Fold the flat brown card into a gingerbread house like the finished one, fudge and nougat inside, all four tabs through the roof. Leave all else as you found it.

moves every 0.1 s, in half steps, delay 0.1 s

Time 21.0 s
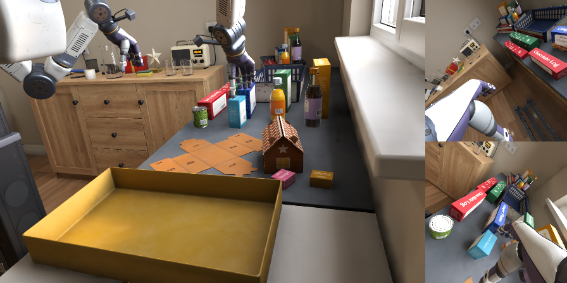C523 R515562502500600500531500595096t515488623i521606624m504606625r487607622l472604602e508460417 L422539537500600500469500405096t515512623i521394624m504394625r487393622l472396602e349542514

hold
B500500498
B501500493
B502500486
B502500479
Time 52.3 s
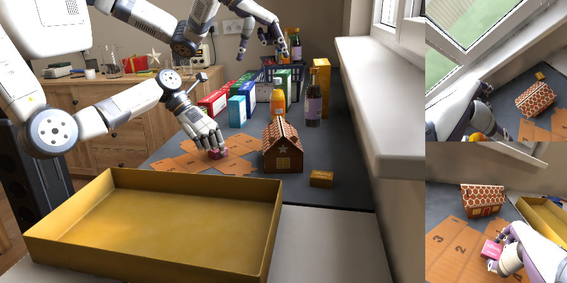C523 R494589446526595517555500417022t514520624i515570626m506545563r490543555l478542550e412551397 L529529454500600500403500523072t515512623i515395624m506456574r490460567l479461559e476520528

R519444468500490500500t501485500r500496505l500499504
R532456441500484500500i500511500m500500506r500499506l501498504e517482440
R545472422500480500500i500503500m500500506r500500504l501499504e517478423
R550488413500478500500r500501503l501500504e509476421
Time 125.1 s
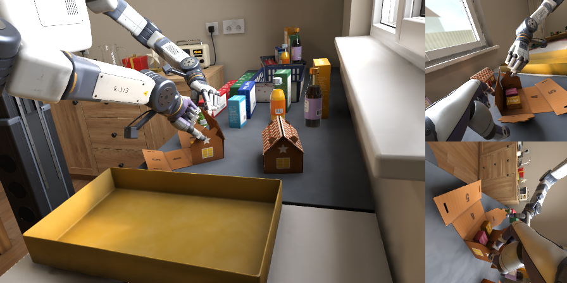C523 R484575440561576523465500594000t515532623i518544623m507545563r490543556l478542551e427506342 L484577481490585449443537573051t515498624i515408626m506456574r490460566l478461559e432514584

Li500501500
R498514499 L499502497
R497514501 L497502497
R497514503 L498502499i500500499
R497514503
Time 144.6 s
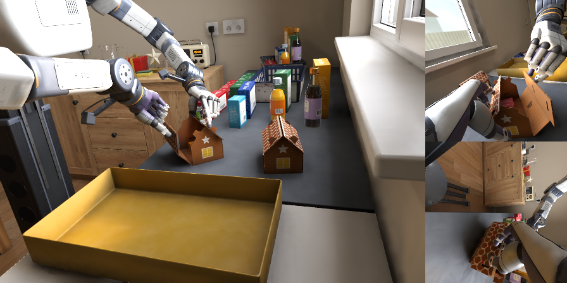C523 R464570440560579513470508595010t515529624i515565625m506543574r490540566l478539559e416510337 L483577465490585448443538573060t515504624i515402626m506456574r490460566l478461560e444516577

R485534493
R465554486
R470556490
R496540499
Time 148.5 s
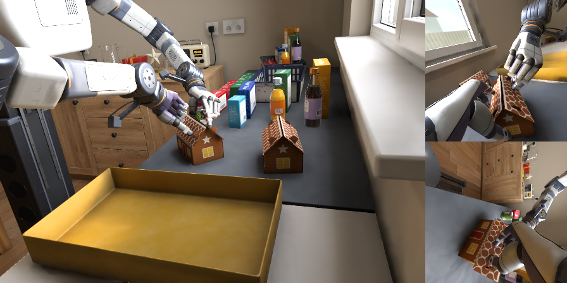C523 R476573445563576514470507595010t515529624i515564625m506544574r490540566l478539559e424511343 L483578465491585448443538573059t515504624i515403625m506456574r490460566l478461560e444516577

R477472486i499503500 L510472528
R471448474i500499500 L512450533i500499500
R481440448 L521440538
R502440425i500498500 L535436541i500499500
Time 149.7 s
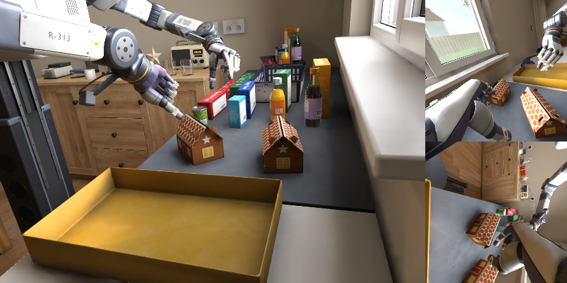C523 R474554422563576514470508595011t515529624i515566626m506543574r490540566l478539559e412489327 L502550486490585449443538573059t515504624i515403625m506456574r490460566l478461560e441499588

hold
hold
hold
hold
L497500501
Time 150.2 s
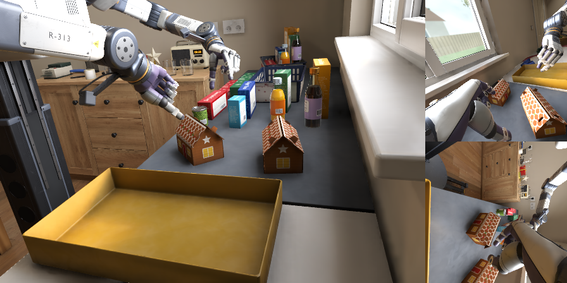C523 R474554422563576514470508595011t515529624i515566626m506543574r490540566l478539559e412489327 L502550486490585449443538573059t515504624i515403625m506456574r490460566l478461560e441499588

hold
L500500500
hold
hold
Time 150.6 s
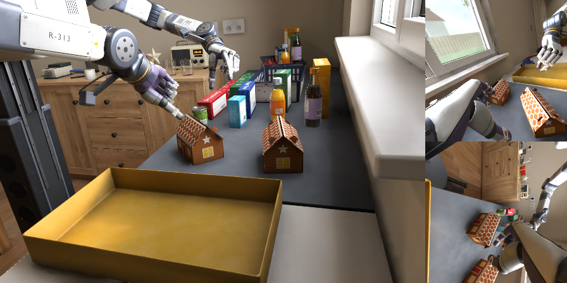C523 R474554422563576514470508595011t515529624i515566626m506543574r490540566l478539559e412489327 L501550486490585449443538573059t515504624i515403625m506456574r490460566l478461560e441499588

hold
hold
hold
hold
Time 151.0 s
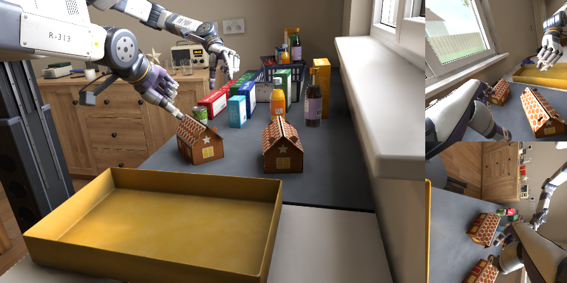C523 R474554422563576514470508595011t515529624i515566626m506543574r490540566l478539559e412489327 L501550486490585449443538573059t515504624i515403625m506456574r490460566l478461560e441499588

hold
hold
hold
hold
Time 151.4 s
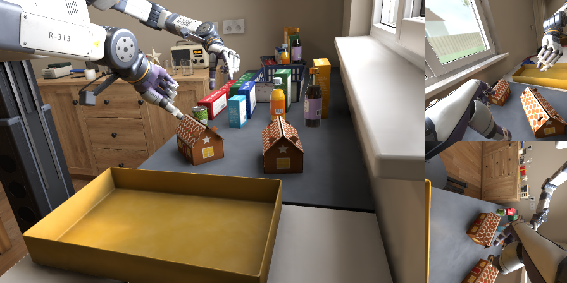C523 R474554422563576514470508595011t515529624i515566626m506543574r490540566l478539559e412489327 L501550486490585449443538573059t515504624i515403625m506456574r490460566l478461560e441499588

done
